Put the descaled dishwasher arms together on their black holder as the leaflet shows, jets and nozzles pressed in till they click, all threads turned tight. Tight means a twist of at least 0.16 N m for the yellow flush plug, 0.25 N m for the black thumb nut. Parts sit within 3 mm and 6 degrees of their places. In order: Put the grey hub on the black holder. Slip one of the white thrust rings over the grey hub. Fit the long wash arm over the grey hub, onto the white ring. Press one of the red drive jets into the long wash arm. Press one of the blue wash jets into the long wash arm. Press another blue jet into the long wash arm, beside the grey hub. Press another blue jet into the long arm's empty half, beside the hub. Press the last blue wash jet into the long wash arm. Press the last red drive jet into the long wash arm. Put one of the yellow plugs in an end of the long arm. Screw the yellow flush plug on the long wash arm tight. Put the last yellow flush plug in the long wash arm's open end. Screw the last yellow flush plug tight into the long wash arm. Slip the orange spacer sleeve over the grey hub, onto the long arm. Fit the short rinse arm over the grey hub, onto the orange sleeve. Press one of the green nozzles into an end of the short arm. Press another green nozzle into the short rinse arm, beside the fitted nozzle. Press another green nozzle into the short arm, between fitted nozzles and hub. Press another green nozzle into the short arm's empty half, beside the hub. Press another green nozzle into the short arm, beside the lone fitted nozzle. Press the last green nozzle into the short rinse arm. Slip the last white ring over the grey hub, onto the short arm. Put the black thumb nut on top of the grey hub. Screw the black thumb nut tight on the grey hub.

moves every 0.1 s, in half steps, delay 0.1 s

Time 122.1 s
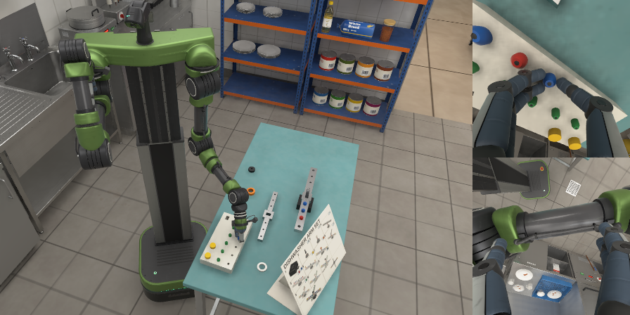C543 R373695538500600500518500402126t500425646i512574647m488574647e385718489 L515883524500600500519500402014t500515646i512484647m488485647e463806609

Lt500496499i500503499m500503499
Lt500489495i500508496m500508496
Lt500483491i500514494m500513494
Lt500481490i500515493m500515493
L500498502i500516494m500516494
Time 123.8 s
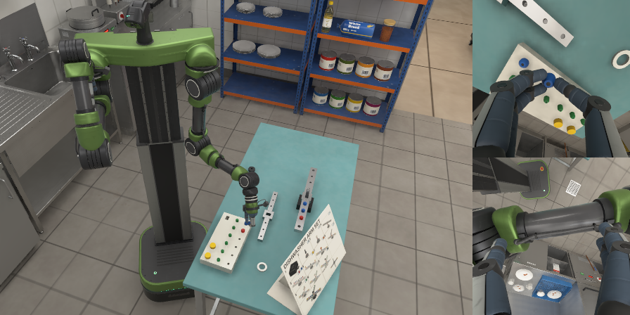C543 R373695538500600500518501402126t500425646i512574647m488574647e385718489 L529864535500600499524500403008t500512645i512486647m488487647e459806609

L608436593502488500500
L615462598502488500500
L621482604502488500500
L624492608502488500500
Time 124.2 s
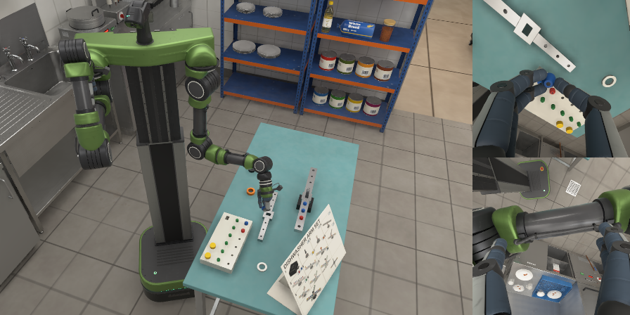C543 R373695538500600500518501402126t500425646i512574647m488574647e385718489 L546853549500600500530500405008t500512645i512486647m488487647e464807603

L626496607502486500500
L626498607502486498500
L626498607500486498500
L626498607500488498500
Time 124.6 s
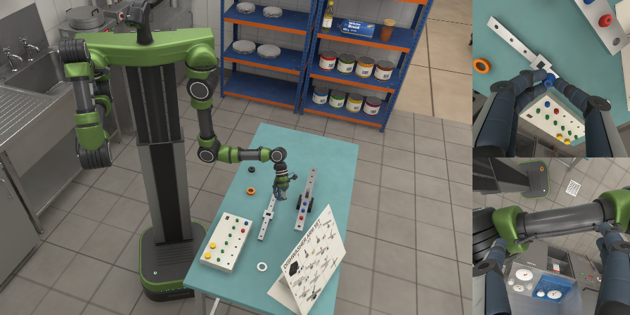C543 R374695538500600500518501402126t500425646i512574647m488574647e385718489 L567852566499600500537500407008t500512645i512486647m488487647e476807599

L624496608500488500500
L624500608502488500500
L619510604502486500500
L615526600502486498500
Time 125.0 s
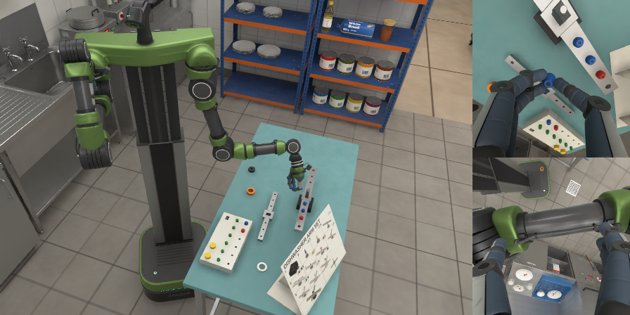C543 R374695538500600500518500402126t500425646i512574647m488574647e385718489 L587852582499600499543500410008t500512645i512486647m488487647e494804600

L604550591502488498500
L589570581502490498500
L566570561
L542558539500496498500
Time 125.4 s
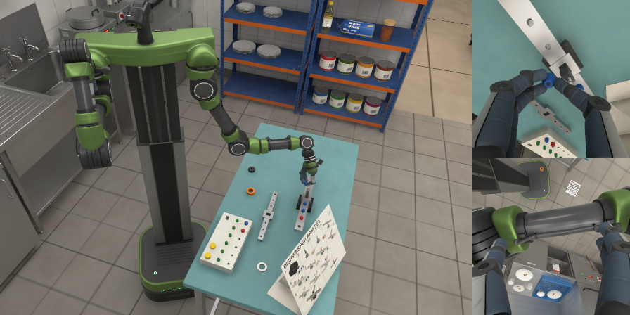C543 R374695538500600500518500402126t500425646i512574647m488574647e385718489 L605859597499600500549500413008t500512645i512486647m488487647e511797604

L520536520
L507518509500498498500
hold
hold
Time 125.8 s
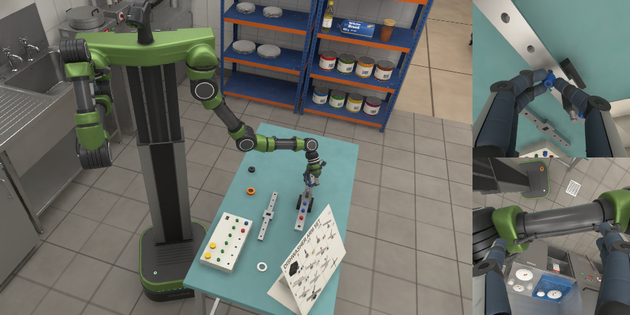C543 R374695538500600500518500402126t500425646i512574647m488574647e385718489 L611867602499600500551500414008t500512645i512486647m488487647e518793607

L496498500
hold
hold
L498500500504500500500t500484493i500517493
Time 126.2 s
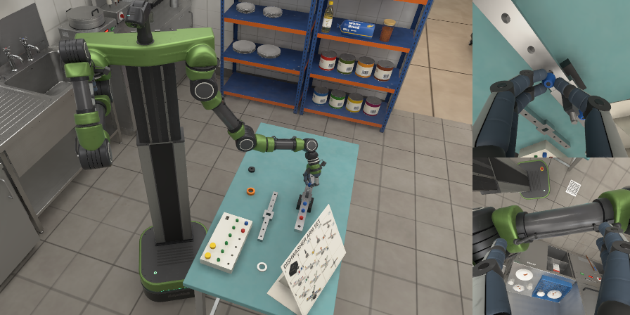C543 R374695538500600500518501402126t500425646i512574647m488574647e385718489 L611867602500600500551500414008t500512645i512486647m488487647e518793607

L498504498508500501500
L497508494514500503500
L497510494512500503500
L498512496
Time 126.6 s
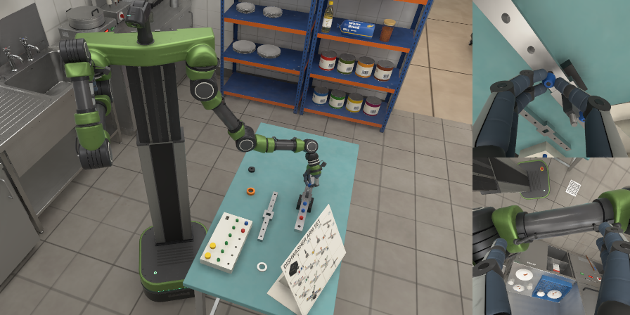C543 R374695538500600500518500402126t500425646i512574647m488574647e385718489 L611868602499600504551504414009t500512645i512486647m488487647e518793606

L498512502502500502500
L498512504496500500500
L499512506492500503500
L499512508488500503500
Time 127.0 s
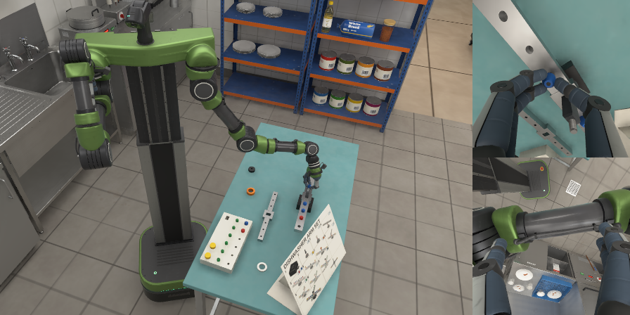C543 R374695538500600501518501402126t500425646i512574647m488574647e385718489 L611870602498600507551507414009t500512645i512486647m488487647e519793605

L501512506488500503500
L498514504
L498512502
L498514502
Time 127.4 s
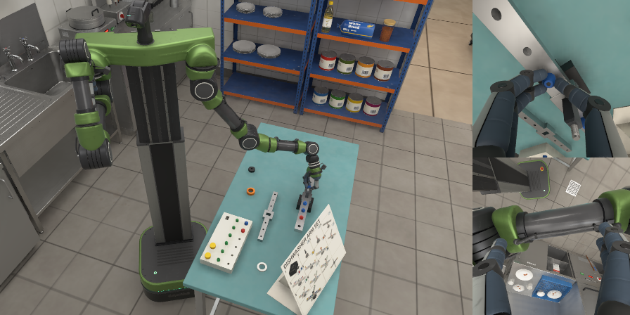C543 R374695538500600500518500402126t500425646i512574647m488574647e385718489 L611872602496600501551503414009t500512645i512486647m488487647e522791607

L496516500
L496520500
L496522500
L496524500
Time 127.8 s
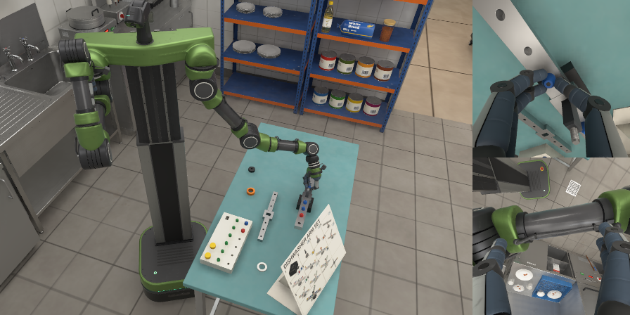C543 R373695538500600500518500402126t500425646i512574647m488574647e385718489 L611874602496600500551502414008t500512645i512486647m488487646e523790607

L500500502500500500500t500483492i500515494m500515494
hold
hold
hold
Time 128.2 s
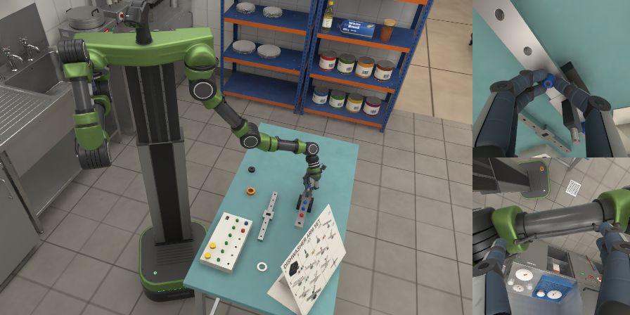C543 R373695538500600500518501402126t500425646i512574647m488574647e385718489 L611874602496600500551502414008t500512644i512486647m488487646e524790607

hold
hold
L498498500504500498500
L498494498508500497500
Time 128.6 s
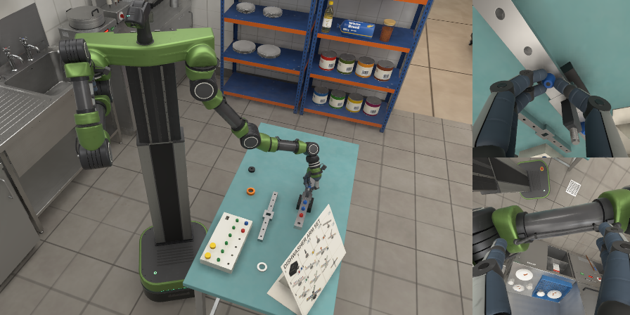C543 R373695538500600500518500402126t500425646i512574647m488574647e385718489 L611874602496600500551502414008t500512644i512486647m488487646e523790607

L498492496510500495500
L498490496512500495500
hold
hold
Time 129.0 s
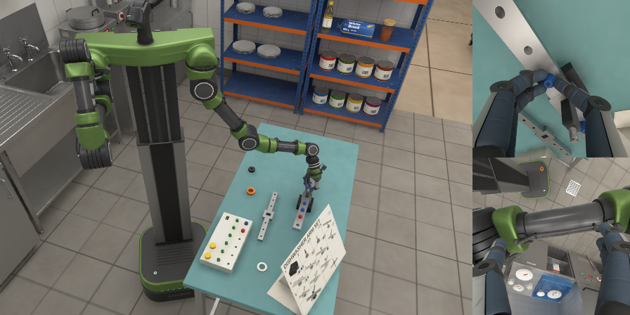C543 R374695538500600500518500402126t500425646i512574647m488574647e385718489 L611873602498600505551505414008t500512644i512486647m488487646e521792606

hold
hold
Lt500487494i500512496m500512496
L498494502t500495498i500504499m500504499
Lt500501500i500499500m500499500
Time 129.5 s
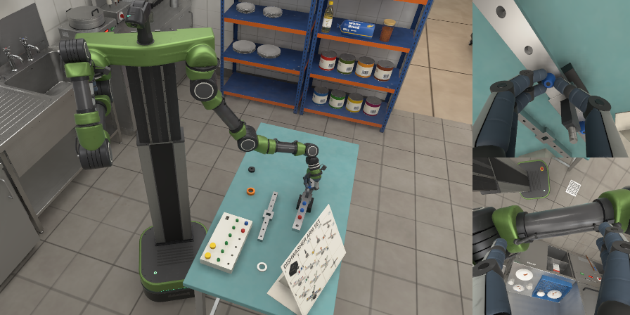C543 R374695538500600500518500402126t500425646i512574647m488574647e385718489 L611873601499600507551506414009t500512645i512485647m488486647e520792605

L498490502t500502500i500498500m500498500
L498480502t500503500i500497500m500497500
L494468505t500503500i500496500m500496500
L478462506500504502500t500507500i500495499m500494499
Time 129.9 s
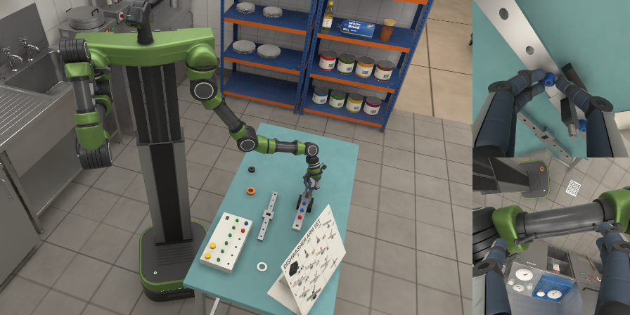C543 R374695538500600500518500402126t500425646i512574647m488574647e385718489 L612871602499600507551506414015t500515645i512483647m488484647e520792605

L455460510500510502500
L418456507498518502500i500498500m500497500
L388454500498528502500
L362464482496536502500
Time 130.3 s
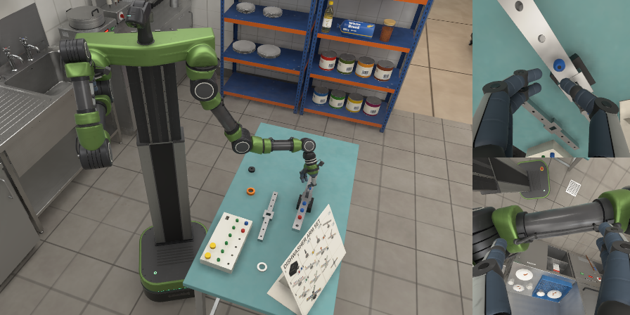C543 R374695538500600500518501402126t500425646i512574647m488574647e385718489 L604865603499600507546506411026t500521645i512479647m488478647e513796605

L348476461496542502500t500501501
L343490445496546502500
L342496435496550502500
L343498429496550504500
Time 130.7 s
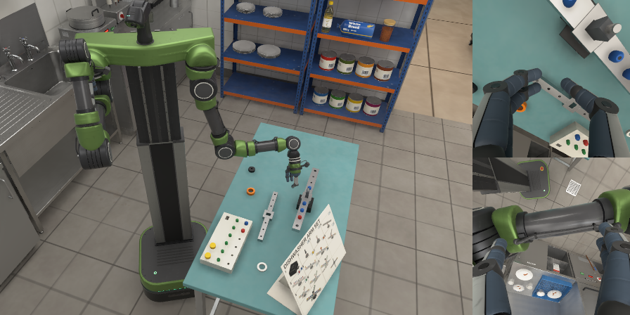C543 R373695538500600500518500402126t500425646i512574647m488574647e385718489 L581861597500600505525505403027t500523646i512478647m488478647e493804603

L347500423496550504500
L352500415496550504500
L357500406496550502500
L361500398496550502500
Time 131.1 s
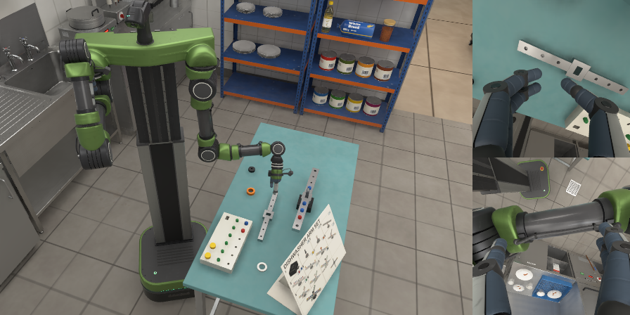C543 R374695538500600500518501402126t500425646i512574647m488574647e385718489 L557861584500600504498504400027t500523646i512478647m488478647e473807600

L366500393494550503500
L374508391494548503500
L384520388494546503500
L404542388496542500500
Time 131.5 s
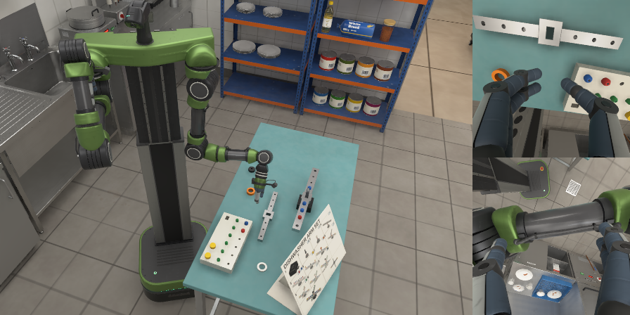C543 R373695538500600500518500402126t500425646i512574647m488574647e385718489 L536861567500600502471502404027t500523646i512478647m488478647e459806602

L426560390496536500500
L450564412496526500500
L471556438496516500500
L485536467
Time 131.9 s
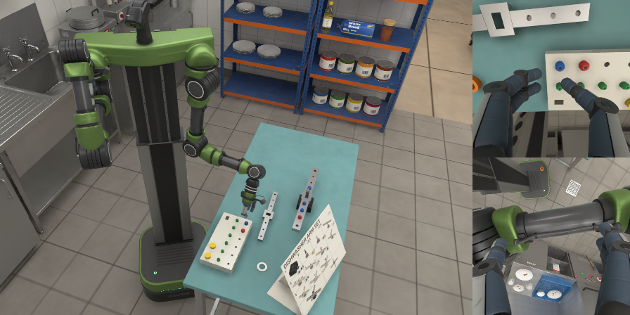C543 R373695538500600500518500402126t500425646i512574647m488574647e385718489 L525870550501600501453501412027t500523646i512478647m488478647e457806607

hold
L496506496498502500500
hold
hold
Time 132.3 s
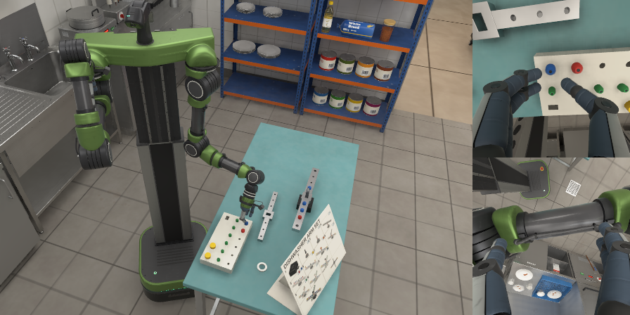C543 R373695538500600500518501402126t500425646i512574647m488574647e385718489 L523873547500600500451501413027t500523646i512478647m488478647e458806607

hold
L500512500
L500526500
L500544500500500502500
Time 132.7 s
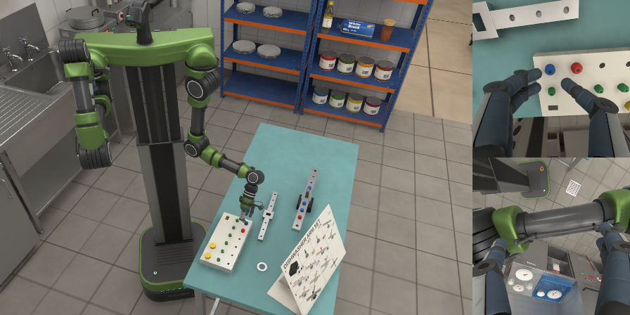C543 R373695538500600500518500402126t500425646i512574647m488574647e385718489 L523874547500600500451500413027t500523646i512478647m488478647e458806607

L500552502
L500546502
L500534502t500495500i500505500m500505500
Lt500494500i500506500m500506500
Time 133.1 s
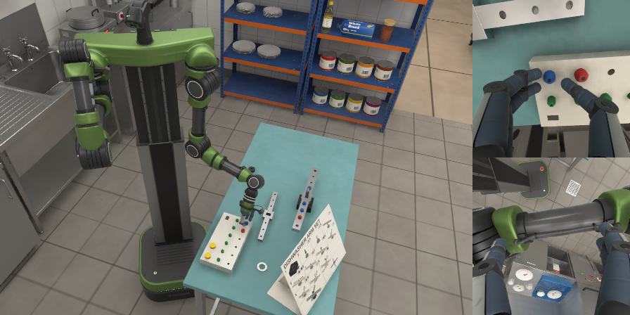C543 R373695538500600500518501402126t500425646i512574647m488574647e385718489 L523882547499600500451500413027t500522646i512479647m488478647e460806606

L498508502t500494500i500506500m500506500
L498502502t500494500i500506500m500506500
Lt500494500i500506500m500506500
Lt500499500i500506500m500506500
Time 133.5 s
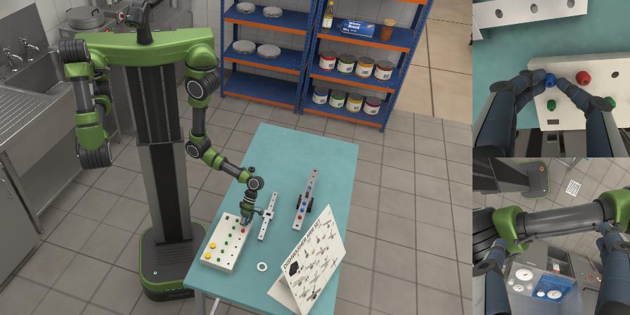C543 R373695538500600500518500402126t500425646i512574647m488574647e385718489 L524883547500600500451500413013t500515646i512485647m488485647e460806605

Lt500493497i500506498m500506498
Lt500485493i500511495m500510495
Lt500479490i500515493m500514493
L500492500t500481490i500514493
L500484502t500481491i500515493m500515494
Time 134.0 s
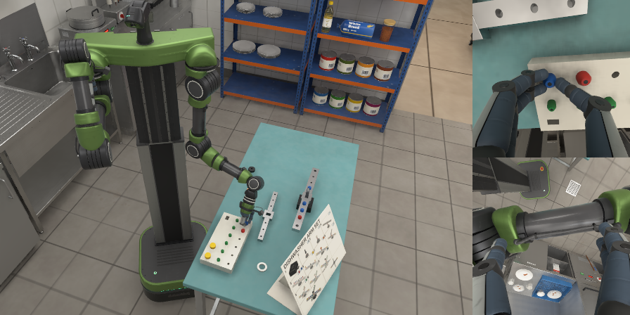C543 R373695538500600500518500402126t500425646i512574647m488574647e385718489 L523883547499600500451500413009t500513645i512487647m488487647e460806605

L498476502
L500474504498498500500
L513466513498492500500
L530458525500484500500
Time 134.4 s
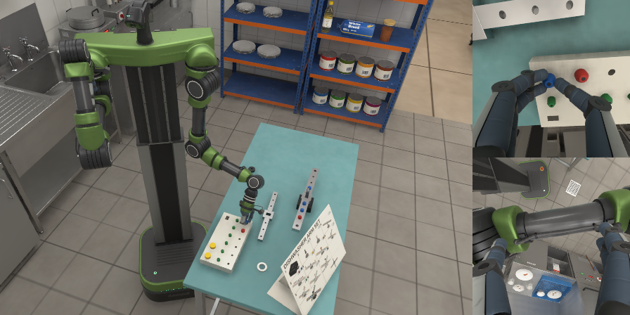C543 R373695538500600500518501402126t500425646i512574647m488574647e385718489 L524880547500600500451500413009t500513645i512487647m488487647e460806606

L558438545500472500500
L582424561500460500500
L605426577500448500500
L618442590502442500500
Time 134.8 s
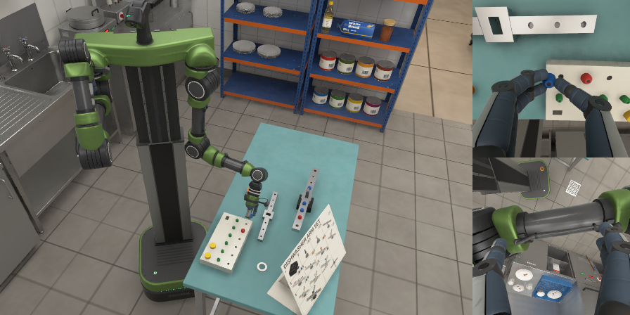C543 R373695538500600500518500402126t500425646i512574647m488574647e385718489 L531872552499600499463499407008t500513645i512487647m488487647e460806604

L627466599502436500500
L633484603502432500500
L638494604502430498500
L640498606502430498500
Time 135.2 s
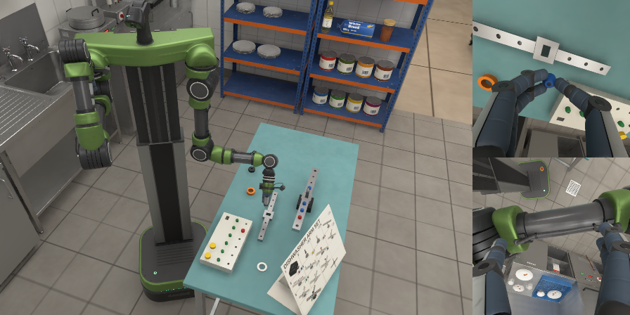C543 R373695538500600500518501402126t500425646i512574647m488574647e385718489 L551865567499600499496499400008t500513645i512487647m488487647e467807600

L640498606502430498500
L640498606502430498500
L640498606502430498500
L640498606502430498500
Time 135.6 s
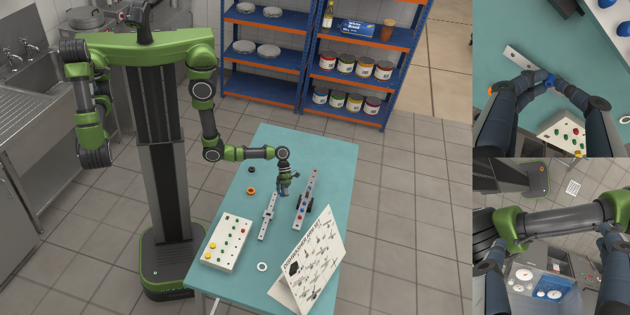C543 R374695538500600500518501402126t500425646i512574647m488574647e385718489 L573865583499600499534500406008t500513645i512487647m488487647e481806600

L640498606502430498500
L638498606502432498500t500483492i500516493m500516493
L633500603500434498500
L625504596500438498500
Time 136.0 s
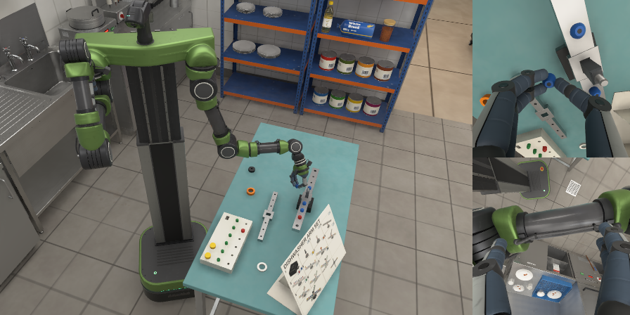C543 R374695538500600500518500402126t500425646i512574647m488574647e385718489 L596865600499600500567500425008t500513645i512487647m488487647e499802604

L597510574502450498500
L565512551502466498500
L532510525
L513504511
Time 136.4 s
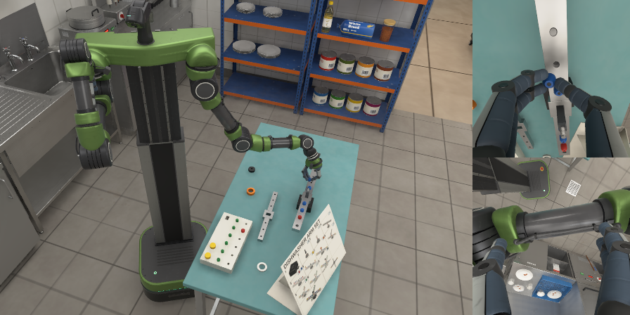C543 R374695538500600500518500402126t500425646i512574647m488574647e385718489 L613866613499600499585500448008t500513645i512487647m488487647e514796608

hold
hold
hold
hold
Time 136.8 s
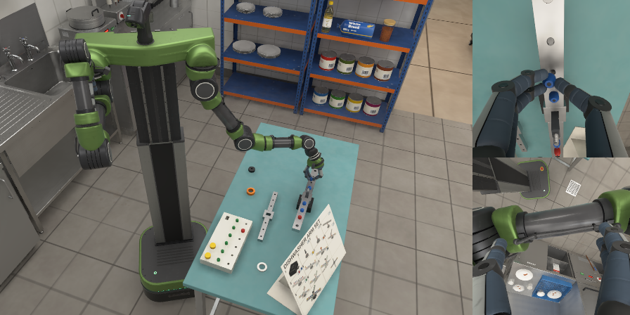C543 R373695538500600500518501402126t500425646i512574647m488574647e385718489 L615867614500600500587500451008t500513645i512487647m488487647e516795608

L500502502
L502504502502498502500
L506506499
L506508499504500504500
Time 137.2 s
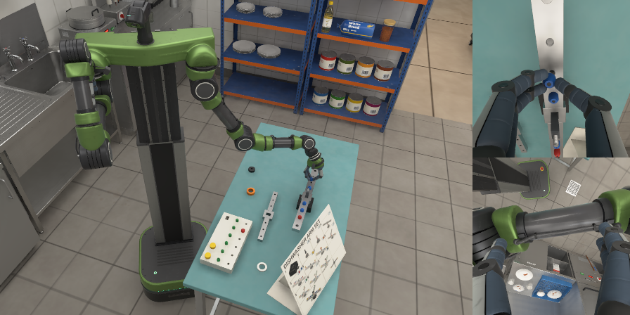C543 R374695538500600500518500402126t500425646i512574647m488574647e385718489 L615868614500600500587500451008t500513645i512487647m488487647e516794608

L504510500502500502500
L500512500
L500512502498500500500
L498512502496500500500
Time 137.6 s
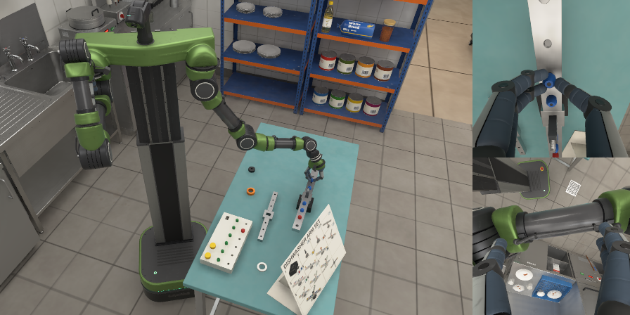C543 R374695538500600500518501402126t500425646i512574647m488574647e385718489 L616870614498600502587502451008t500513645i512487647m488487647e519793608

L500512504492500503500
L499514506488500505500
L499512508488500505500
L499512508490500503500
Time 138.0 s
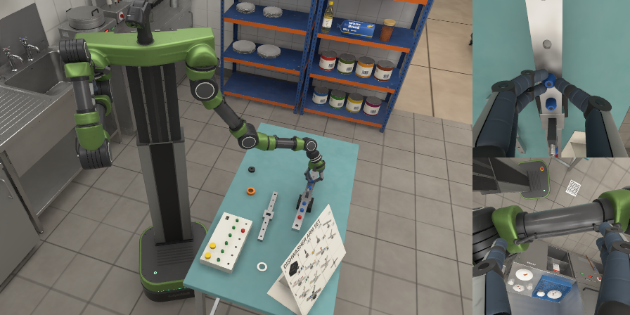C543 R374695538500600500518500402126t500425646i512574647m488574647e385718489 L616872614497600498587502451008t500513645i512487647m488487647e521791609

L499512506
L498514504496500500500
L498514502
L498516502
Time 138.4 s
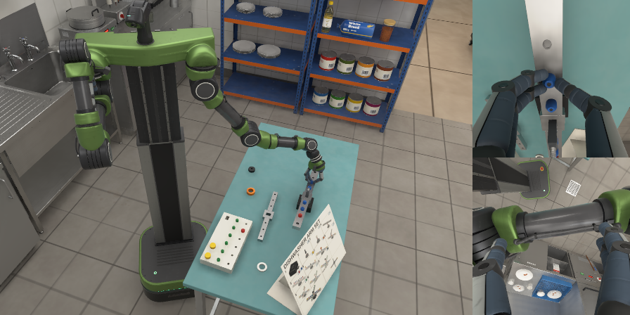C543 R374695538500600500518500402126t500425646i512574647m488574647e385718489 L616874615495600494587501451008t500513645i512487647m488487646e524789611

L498518500
L498522500
L496524500t500484493i500516493
L496526500
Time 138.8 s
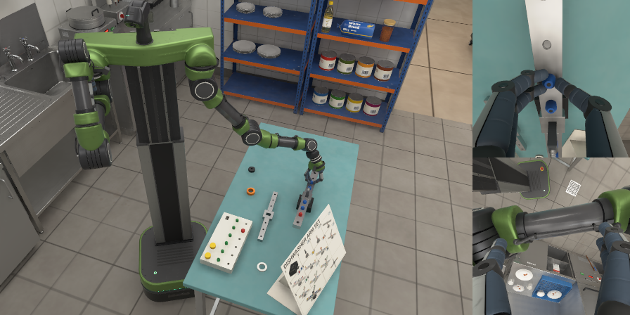C543 R373695538500600500518500402126t500425646i512574647m488574647e385718489 L617875615496600493587501451008t500512644i512487646m488487646e525788611

L498528500
L500502502t500482492i500515494m500516494
hold
hold
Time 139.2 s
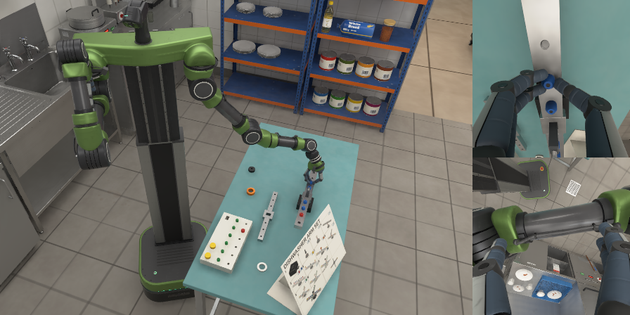C543 R372695538500600500518500402126t500425646i512574647m488574647e385718489 L616875615496600493587501451008t500512644i512487646m488486646e526787612

hold
hold
hold
L496498500504500498500
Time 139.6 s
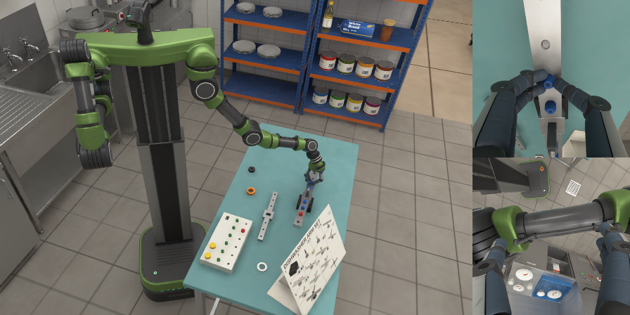C543 R374695538500600500518501402126t500425646i512574647m488574647e385718489 L617875615495600493587501451008t500511644i512486646m488486646e525788611

L496494498510500495500
L495488494514500495500
L495486494514500495500
L496486496510500495500
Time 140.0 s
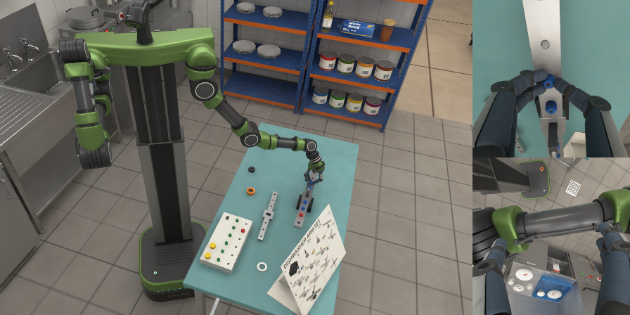C543 R374695538500600500518500402126t500425646i512574647m488574647e385718489 L616875614497600497587502451008t500512644i512486647m488486646e523790610

hold
hold
hold
hold
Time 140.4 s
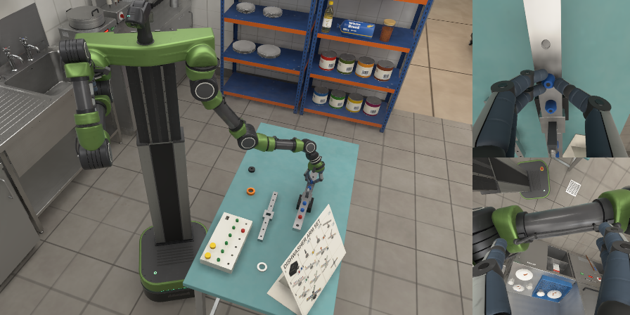C543 R374695538500600501518501402126t500425646i512574647m488574647e385718489 L616873614498600501587502451008t500512644i512487647m488486646e520792609

hold
Lt500491496i500508497m500508497
L498496500t500501500i500501500m500501500
Lt500501500i500499500m500499500
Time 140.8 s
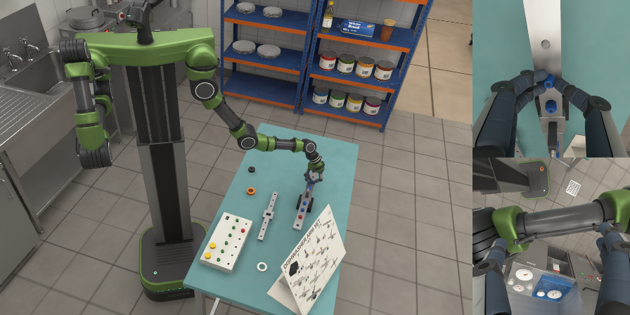C543 R374695538500600500518500402126t500425646i512574647m488574647e385718489 L616873614498600501587502451009t500512644i512486647m488486646e520792608

L498492500t500502500i500497500m500497500
L498482502t500503500i500496500m500496500
L496470500t500507500i500493500m500494500
L485460491500502500500t500507501
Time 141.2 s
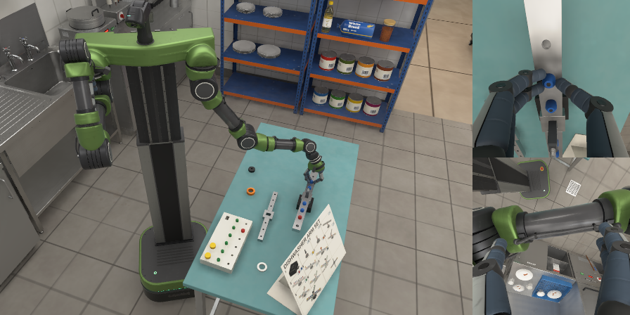C543 R374695538500600500518500402126t500425646i512574647m488574647e385718489 L616872614499600501587502451015t500515645i512483647m488483647e519792608

L468454477500506500500m500497500
L438454451500512500500i500499500
L410454430500518500500
L386466412500524500500
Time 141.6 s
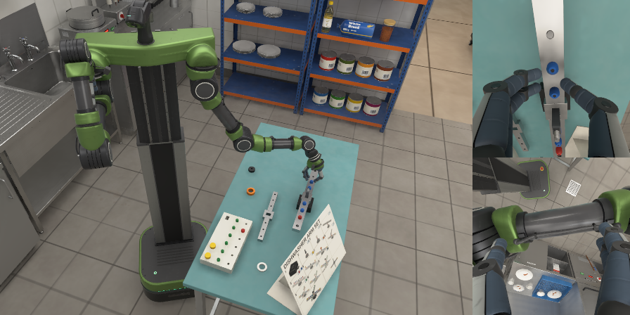C543 R374695538500600500518500402126t500425646i512574647m488574647e385718489 L612866611499600501586502449026t500522646i512478647m488478647e513796607

L373480401498526500500
L366492395498528500500
L366496393498528502500
L364498393498528502500
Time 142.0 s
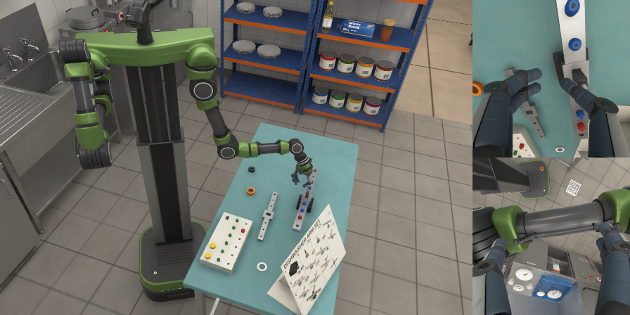C543 R373695538500600500518501402126t500425646i512574647m488574647e385718489 L594862596500600502578501438027t500522646i512478647m488478647e494804601

L366498393498528502500
L364500393498528500500
L364500393498528500500
L364500393498528500500
